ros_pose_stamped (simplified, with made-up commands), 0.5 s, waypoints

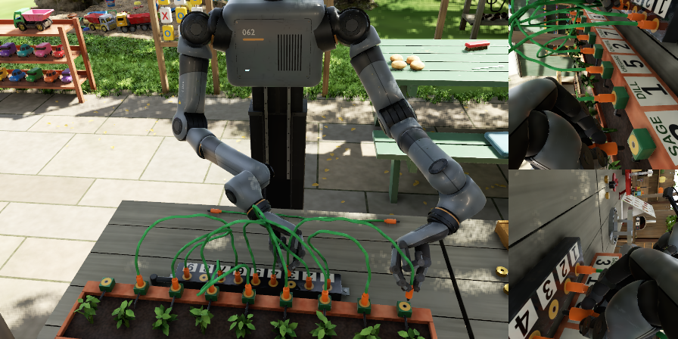R 589 60 86, 72 9 -69, -7 100 6, 4, tips 16 37 123, 25 60 125, 6 56 124, -14 43 56. L 696 324 160, 72 -4 -69, -4 99 -10, 4, tips 16 -36 124, 24 -56 125, 6 -56 125, -14 -43 56. Base. Camera 1343 86 879, -82 -10 -56, -10 99 -4
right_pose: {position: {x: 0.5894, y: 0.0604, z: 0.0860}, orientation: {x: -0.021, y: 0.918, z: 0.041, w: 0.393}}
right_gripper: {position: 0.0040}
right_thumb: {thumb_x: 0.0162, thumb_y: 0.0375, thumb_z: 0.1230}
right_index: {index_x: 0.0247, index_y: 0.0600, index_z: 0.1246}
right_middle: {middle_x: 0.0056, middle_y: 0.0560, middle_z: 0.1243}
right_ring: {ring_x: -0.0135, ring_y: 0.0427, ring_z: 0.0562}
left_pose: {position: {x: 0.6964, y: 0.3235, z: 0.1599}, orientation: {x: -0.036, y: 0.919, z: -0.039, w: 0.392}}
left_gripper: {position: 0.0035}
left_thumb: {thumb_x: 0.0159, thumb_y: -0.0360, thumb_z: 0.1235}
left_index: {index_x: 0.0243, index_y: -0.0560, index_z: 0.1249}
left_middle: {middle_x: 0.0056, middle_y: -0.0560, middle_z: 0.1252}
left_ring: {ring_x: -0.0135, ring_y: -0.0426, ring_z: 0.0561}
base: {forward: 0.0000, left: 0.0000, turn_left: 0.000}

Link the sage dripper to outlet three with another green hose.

right_pose: {position: {x: 0.5948, y: 0.0653, z: 0.0782}, orientation: {x: -0.021, y: 0.919, z: 0.041, w: 0.393}}
right_gripper: {position: 0.0000}
right_thumb: {thumb_x: 0.0202, thumb_y: 0.0615, thumb_z: 0.1127}
right_index: {index_x: 0.0237, index_y: 0.0475, index_z: 0.1202}
right_middle: {middle_x: 0.0056, middle_y: 0.0446, middle_z: 0.1184}
right_ring: {ring_x: -0.0134, ring_y: 0.0421, ring_z: 0.0567}
left_pose: {position: {x: 0.7001, y: 0.3213, z: 0.1541}, orientation: {x: -0.038, y: 0.929, z: -0.041, w: 0.365}}
left_gripper: {position: 0.0000}
left_thumb: {thumb_x: 0.0200, thumb_y: -0.0620, thumb_z: 0.1125}
left_index: {index_x: 0.0234, index_y: -0.0422, index_z: 0.1192}
left_middle: {middle_x: 0.0056, middle_y: -0.0434, middle_z: 0.1186}
left_ring: {ring_x: -0.0133, ring_y: -0.0419, ring_z: 0.0568}
